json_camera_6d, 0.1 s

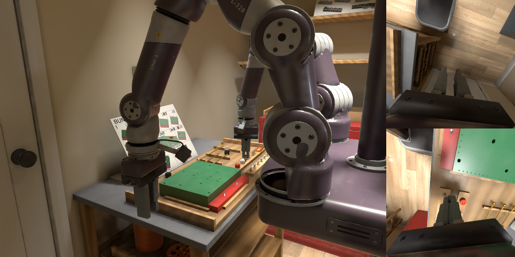R 215 106 1149, 3 97 25, -98 -2 20, 5. L -99 175 614, 3 97 24, -44 23 -87, 20. Base. Camera 494, -3 -97 -24
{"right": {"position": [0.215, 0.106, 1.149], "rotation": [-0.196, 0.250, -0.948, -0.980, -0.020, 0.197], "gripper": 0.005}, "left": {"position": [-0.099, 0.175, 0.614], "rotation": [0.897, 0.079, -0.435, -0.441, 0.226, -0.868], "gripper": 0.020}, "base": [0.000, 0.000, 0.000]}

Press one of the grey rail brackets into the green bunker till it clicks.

{"right": {"position": [0.181, 0.117, 1.105], "rotation": [-0.119, 0.242, -0.963, -0.992, 0.002, 0.123], "gripper": 0.000}, "left": {"position": [-0.099, 0.175, 0.614], "rotation": [0.897, 0.079, -0.435, -0.441, 0.227, -0.868], "gripper": 0.020}, "base": [0.000, 0.000, 0.000]}
